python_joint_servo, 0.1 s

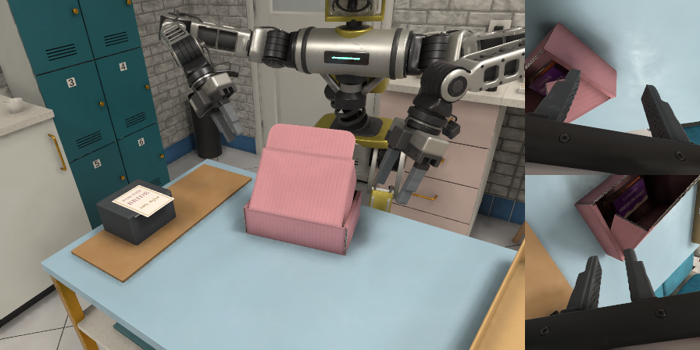R joints 123 63 -116 112 -56 54 53, 441 -165 180, 20 59 -78, 19 76 62, 27. L joints 119 55 -118 111 -78 59 0, 468 187 126, 27 -28 -92, 78 62 4, 69. Torso joints 360. Base. Camera 1130 250 534, -77 -39 -50, -42 91 -6
right.servo_j([2.141, 1.098, -2.029, 1.949, -0.972, 0.939, 0.928])
right.gripper.move(0.027)
left.servo_j([2.079, 0.957, -2.053, 1.935, -1.360, 1.021, -0.001])
left.gripper.move(0.069)
torso.move(0.360)
base.move(0.000, 0.000, 0.000)

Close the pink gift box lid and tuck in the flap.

right.servo_j([1.967, 1.136, -1.934, 1.793, -0.602, 1.002, 0.755])
right.gripper.move(0.030)
left.servo_j([1.962, 0.843, -1.980, 1.754, -1.201, 1.100, -0.454])
left.gripper.move(0.086)
